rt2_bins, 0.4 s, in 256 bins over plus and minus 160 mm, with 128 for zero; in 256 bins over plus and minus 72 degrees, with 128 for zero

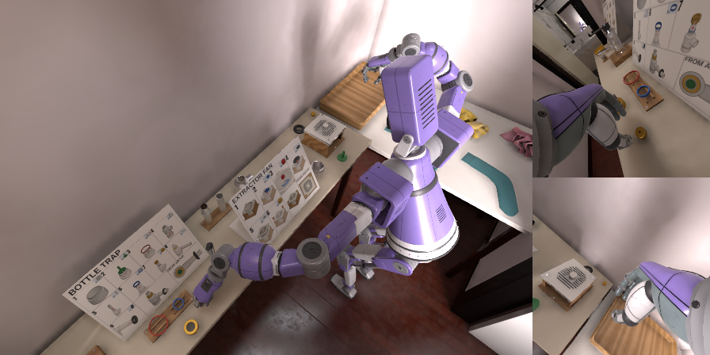R 444 -300 1184, 0 0 -100, 96 30 0, 27, tips 15 26 124, 24 68 125, 6 67 125, -10 40 66. L 262 800 934, -1 0 -100, 9 -100 0, 37, tips 15 -21 125, 24 -73 125, 6 -72 126, -10 -40 66. Base. Camera -111 815 2097, 43 -37 -82, -67 -74 -2

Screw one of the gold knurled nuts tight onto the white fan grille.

0 128 128 128 128 128 128 183 128 128 128 128 128 128 128 128 128 128 128 128 134 129 106 128 127 128 156 128 128 128 128 128 128 128 128 128 128 128 128 128 128 128
